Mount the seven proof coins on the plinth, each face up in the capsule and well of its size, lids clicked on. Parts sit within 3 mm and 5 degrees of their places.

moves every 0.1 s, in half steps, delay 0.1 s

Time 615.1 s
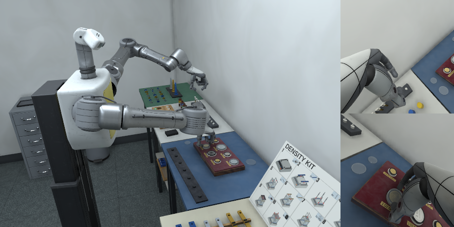C524 R536704593501600504595498532020t516525623i517575624m507548572r489545564e513621500 L532642648500600500400500495014t516471623i518428624m507453580r489456571e427580688

hold
R498502498
hold
hold
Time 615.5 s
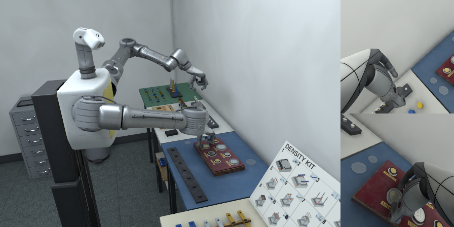C524 R536705592501600504595498532020t516525622i517575624m507548572r489545564e513622500 L532642648500600500400500495014t516471623i518428624m507453580r489456571e427580688

Rt500504499i501495498
R498498498t500501500i500498500
R498492498t500499500i500501500
R499484496
R508472491500504500500t500499500i500502500
R522464482500510500500t499496500i499504500m500499503r500499503
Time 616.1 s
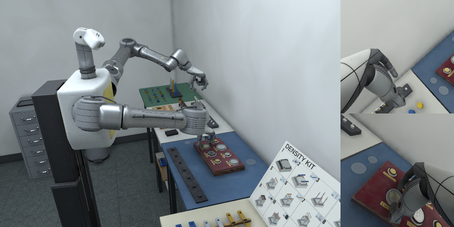C524 R536703592501600504595498532021t515525622i517576624m507548572r489545564e513621500 L532642648500600500400500495014t516471623i518428624m507453580r489456571e427580688

R550464465500520500500t499495500i499505500m500499505r500499505e506490481
R576470448500530500500m500500506r500499505e506492479
R590482438498536502500m500500505r500499504e505492487
R594488437498538502500e502498490
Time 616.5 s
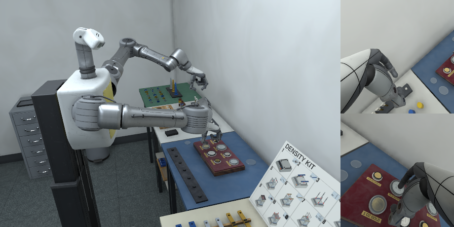C524 R546697586501600504598498519028t515520622i516581624m507547577r489544569e514618496 L532642648500600500400500495014t516471623i518428624m507453580r489456571e427580688

R592496439498538500500
R592502439498538500500
R592506439498538500500
R592510439498538500500
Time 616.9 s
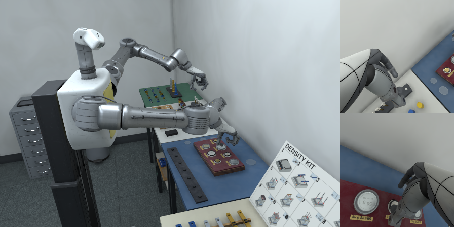C524 R565696574501600502600500492029t515520622i516581624m507547580r489543571e515617495 L532642648500600500400500495014t516471623i518428624m507453580r489456571e427580688

R585514443498534500500
R573514449498530498500m500500501
R552510461498522498500
R534504474498516498500
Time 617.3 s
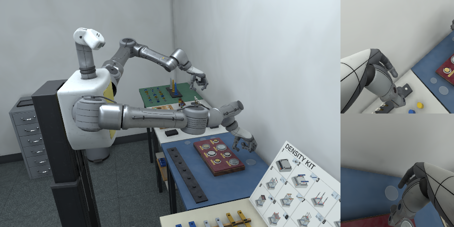C524 R583699562500600500595501468029t515520622i516581624m507547580r489543571e513620500 L532642648500600500400500495014t516471623i518428624m507453580r489456571e427580688

R517502487
R510500492500504498500
R503500495500502498500
R498498498
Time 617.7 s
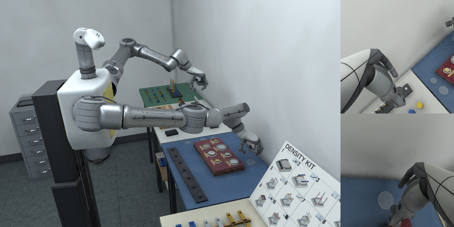C524 R589700559500600500592500461029t515520622i516581624m507547580r489543571e512621504 L532642648500600500400500495014t516471623i518428624m507453580r489456571e427580688

hold
hold
hold
hold
R500518500
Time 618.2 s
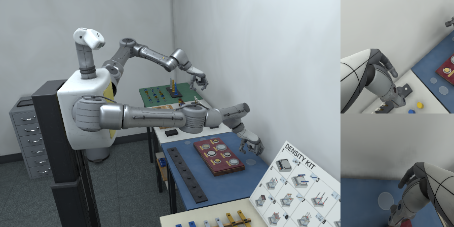C524 R589700559501600500592499460029t515520622i516581624m507547580r489543571e512621504 L532642648500600500400500495014t516471623i518428624m507453580r489456571e427580688

R502536500
R500546502
R498540500
R498530500
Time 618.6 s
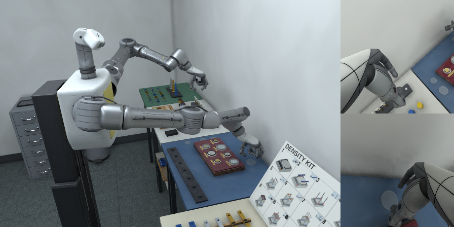C524 R590707560500600500592500460029t515520622i516581624m507547580r489543571e509624509 L532642648500600500400500495014t516471623i518428624m507453580r489456571e427580688

R497518495
R495510497
R496504497
R496500497
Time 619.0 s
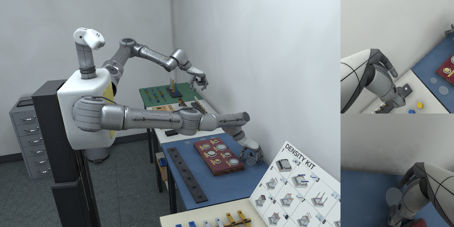C524 R590712560500600500592499460029t515520622i516581624m507547580r489543571e507627513 L532642648500600500400500495014t516471623i518428624m507453580r489456571e427580688

hold
hold
hold
hold
hold
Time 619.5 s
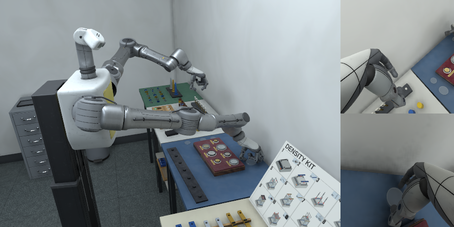C524 R590712560501600500592499460029t515520622i516581624m507547580r489543571e506628514 L532642648500600500400500495014t516471623i518428624m507453580r489456571e427580688

R493494495
R491494494
R493496495
hold
hold
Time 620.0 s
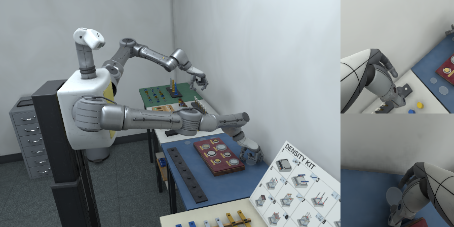C524 R590712560501600500592499460029t515520622i516581624m507547580r489543571e507627513 L532642648500600500400500495014t516471623i518428624m507453580r489456571e427580688

R496496499t500501500i500498500
Rt501504500i501494500
hold
Ri501496500
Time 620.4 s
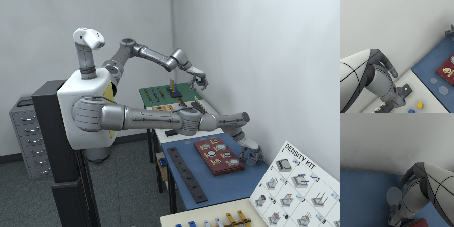C524 R590712560501600500592499460026t515521622i517579624m507547580r489543571e507627514 L532642648500600500400500495014t516471623i518428624m507453580r489456571e427580688

Rt500502499i500497498m500500499
Rt500505499i500494498m500500497r500500498
Rt501508498i501491497m500500496r500500497
R495494497t500509498r500500497
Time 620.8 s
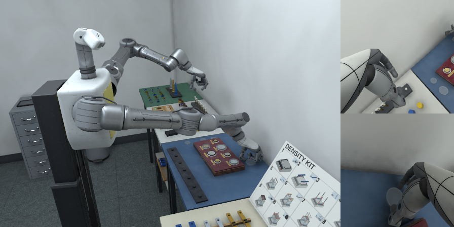C524 R590712560501600500592499460026t515520622i517578624m507547579r489543571e507627514 L532642648500600500400500495014t516471623i518428624m507453580r489456571e427580688

Rt500509498m500500497r500500497
R496492497t500509498m500500497r500500497
Rt500509498m500500497r500500497
R495492497t500509498m500500497r500500497
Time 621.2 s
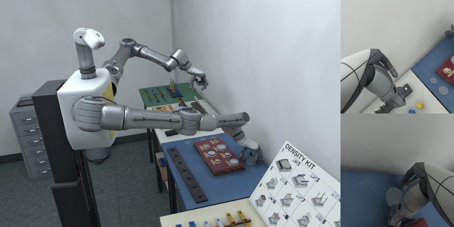C524 R590712560501600500592499460026t515521622i517578624m507547575r489543567e507627513 L532642648500600500400500495014t516471623i518428624m507453580r489456571e427580688

R495490497
R495486495t501509498m500500497r500501497
R495482495
R495478497t501509498m500500497r500501498
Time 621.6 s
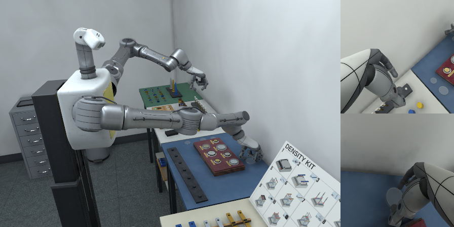C524 R590710560501600500592499460026t515521622i517578624m507547572r489544563e508626512 L532642648500600500400500495014t516471623i518428624m507453580r489456571e427580688

R494470499
R488460500500498500500t501509498m500501498r500501499
R477450502500494500500
R449448508500488500500
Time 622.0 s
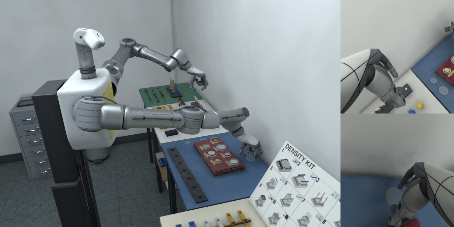C524 R589705560501600500592499461026t515521622i517578624m507548569r489545561e510623508 L532642648500600500400500495014t516471623i518428624m507453580r489456571e427580688

R422452515502482500500t501509499r499501499e522476431
R400466521502476500500
R387484523502474502500
R383496526500472502500
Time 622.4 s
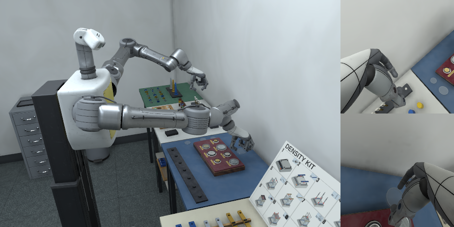C524 R575696563502600501596498472026t515521623i517578624m507548568r489546560e515617494 L532642648500600500400500495014t516471623i518428624m507453580r489456571e427580688

R383504526500472502500
R389506525500474502500
R400510521502476502500e499510496
R424508515502482502500e498512500
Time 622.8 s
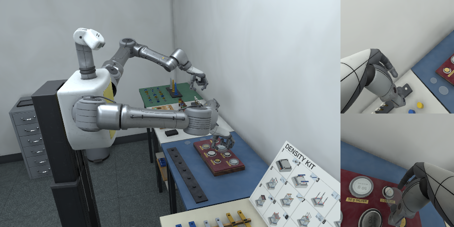C524 R552697568502600501600498490026t515521623i517578624m507548568r488546560e516615488 L532642648500600500400500495014t516471623i518428624m507453580r489456571e427580688

R447506510500488502500e498512502
R470502506500494502500
R483502503500496502500
R492500500
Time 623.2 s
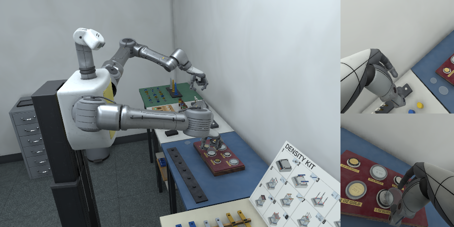C524 R541698571501600502600499500026t515521623i517578624m507548568r488546560e516617488 L532642648500600500400500495014t516471623i518428624m507453580r489456571e427580688

hold
hold
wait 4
R500500498
hold
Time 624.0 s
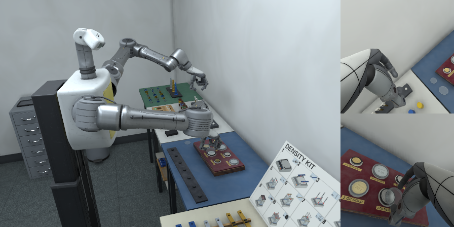C524 R540698572501600501600499501026t515521623i517578624m507548568r488546560e516617488 L532642648500600500400500495014t516471623i518428624m507453580r489456571e427580688

hold
hold
R504500503501500504500
R507500507500500510500
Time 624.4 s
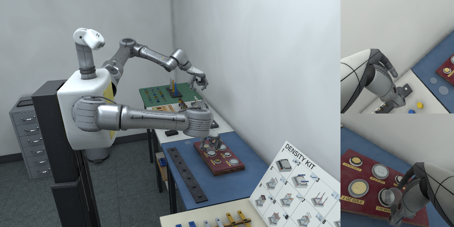C524 R540699572500600501600500501026t515521623i517578624m507548568r488546560e516617488 L532642648500600500400500495014t516471623i518428624m507453580r489456571e427580688

R508502510499500514500
R508504510497500514500
R505508507498500510500
R501510504499500506500
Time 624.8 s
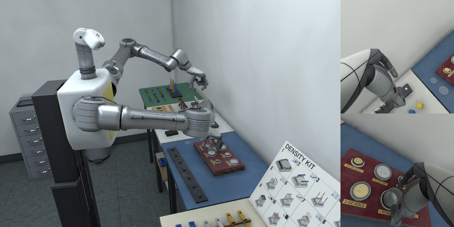C524 R542700574491600500600509501026t515521623i517578624m507548568r488546560e515618490 L532642648500600500400500495014t516471623i518428624m507453580r489456571e427580688

R498510500
R498508500
R498506498
R498504498
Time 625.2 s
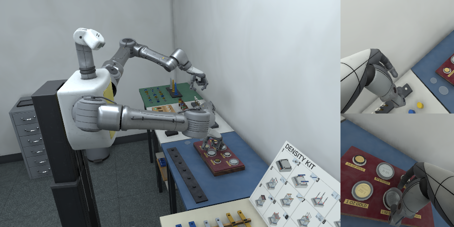C524 R542702575489599500599511501026t515521623i517578624m507548568r488546560e515620491 L532642648500600500400500495014t516471623i518428624m507453580r489456571e427580688

R496502497
R494500499
R492500498501500496500
R492500498501498494500
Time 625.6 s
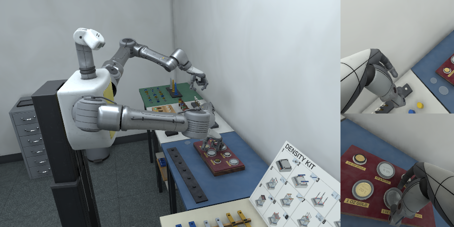C524 R542703575490599500599511500026t515521623i517578624m507548568r488546560e515620491 L532642648500600500400500495014t516471623i518428624m507453580r489456571e427580688

R494502499500498490500
R496504497501500486500
R496504497500500488500
R498502498499500494500
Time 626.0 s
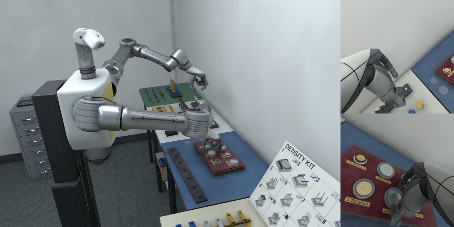C524 R541704574497600500600503501026t515521623i517578624m507548568r488546560e515620492 L532642648500600500400500495014t516471623i518428624m507453580r489456571e427580688

hold
hold
hold
R498506498
R498512498
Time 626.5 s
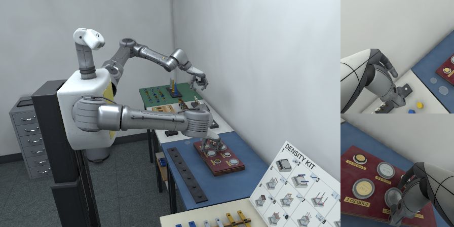C524 R541704575499600500600501501026t515521623i517578624m507548568r488546560e515620492 L532642648500600500400500495014t516471623i518428624m507453580r489456571e427580688

R496518497
R496522497
R496524497
R498526498t500508499i501493499
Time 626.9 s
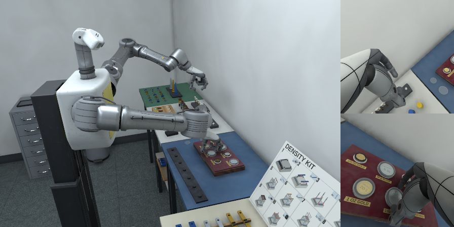C524 R542705574499600500600501501027t515520622i517578622m507548568r488546560e514621493 L532641648500600500400500495014t516471623i518428624m507453580r489456571e428580688

R498528498t500506500i500495500m500500501r501500502
Rt500506500m500500502r501499503
R496518497m500499503
R496510497
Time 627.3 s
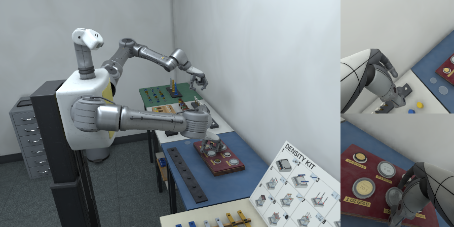C524 R542706575499600500600501501028t515519621i517577621m507548569r489546562e514621493 L532642648500600500400500495014t516471623i518428624m507453580r489456571e428581688

R496500497
R496492497
R496490497m500500501r500500501
R496488497
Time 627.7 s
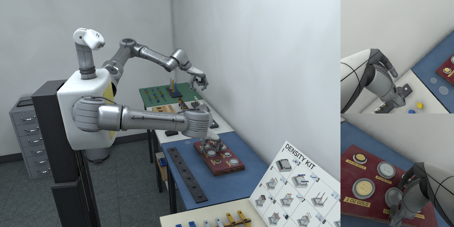C524 R542705575499600500600501501026t515520622i517577623m507547571r489545563e514621493 L532642648500600500400500495014t516471623i518428624m507453580r489456571e428581688

R496490497
hold
Rt500505499i501494498
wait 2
R496502497
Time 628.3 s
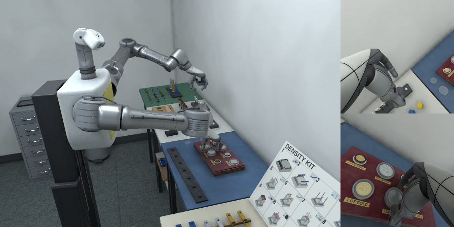C524 R542703574499600500600501501026t515520622i517577623m507547572r489545564e515620492 L532642648500600500400500495014t516471623i518428624m507453580r489456571e427580688

R496504497
R498504498
R498502498
hold
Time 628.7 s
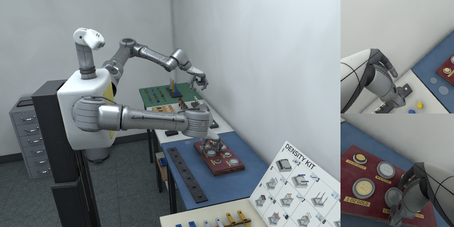C524 R541704574499600500600501501026t515520622i517577623m507547572r489545564e515620493 L532642648500600500400500495014t516471623i518428624m507453580r489456571e427580688

hold
hold
Rt500503500i500497500 Lt500503500i500497500
R498496500t500501500i500499500 Lt499504500i499496500
R498490500t500499500i500501500
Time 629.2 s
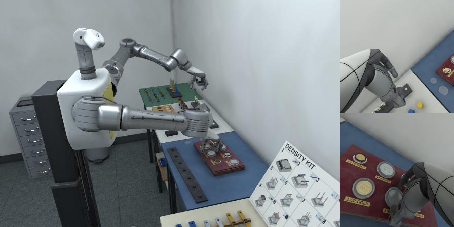C524 R541705574499600500600501501026t515520622i517577623m507547572r489545564e514620493 L532642648500600500400500495016t516472623i517426624m507453580r489456571e427580688

R498482498
R499466496t500498501i500502500
R499448496t499498501i499504500m500500502r500499502 L497500495
R500422492t500499500m500500505r500499504 L498512489500498500500
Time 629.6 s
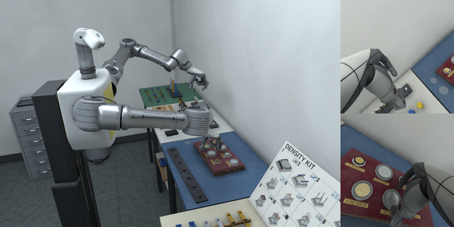C524 R541700574499600500600501501028t514519623i517579623m507547572r489545564e515618492 L532642648500600500400500495020t515475623i517424624m507453580r489456571e427580688

R502400482t500500499m500500506r500499505e511446476 L498530481500492500500
R504392468t500501499i500501500m500500505r500499505e510444461 L500558467502484500500
R505396454500502500500i500501500m500500503 L500582457502478498500
R509410434 L499596451500478498500
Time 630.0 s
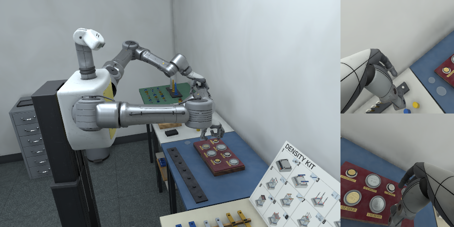C524 R542680570499600500600501501030t514519622i516582623m507547578r489544570e517607486 L532650644500600500401500487020t515475623i517424624m507453580r489456571e431584688

R510424418m500500501r500500501 L499602451500478498500
R511436404500502500500 L499602455500478498500
R510446398 L500602457500480498500
R511454394 L500602459500482498500
